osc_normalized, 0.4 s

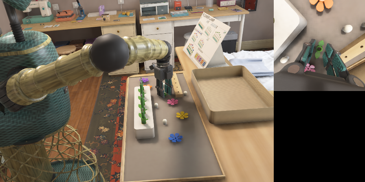R 701 6 31, 0 0 -100, 86 51 0, 35. Base. Camera 616 -1110 673, -4 87 -49, 100 0 -9

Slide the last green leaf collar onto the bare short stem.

[0.000, 0.004, -0.002, 0.000, 0.000, 0.000, 1.00, 0.000, 0.000, 0.000]
